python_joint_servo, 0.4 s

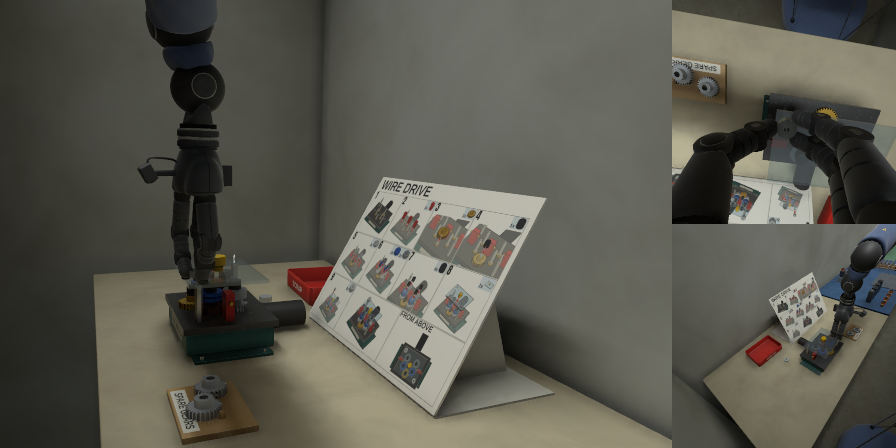R joints 126 44 -118 139 -70 15 88, 521 -203 136, 0 0 -100, -5 100 0, 14, tips 0 -19 177, 15 18 178, -15 18 177. Torso joints 605. Camera 341 -1029 323, 44 89 -14, 90 -44 3
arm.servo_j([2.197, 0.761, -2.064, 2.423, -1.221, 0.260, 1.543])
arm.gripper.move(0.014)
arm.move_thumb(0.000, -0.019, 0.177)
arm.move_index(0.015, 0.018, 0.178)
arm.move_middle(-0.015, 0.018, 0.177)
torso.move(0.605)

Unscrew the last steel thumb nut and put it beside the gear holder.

arm.servo_j([2.199, 0.756, -2.070, 2.419, -1.215, 0.260, 0.748])
arm.gripper.move(0.001)
arm.move_thumb(0.000, -0.006, 0.172)
arm.move_index(0.015, 0.011, 0.175)
arm.move_middle(-0.015, 0.011, 0.175)
torso.move(0.606)
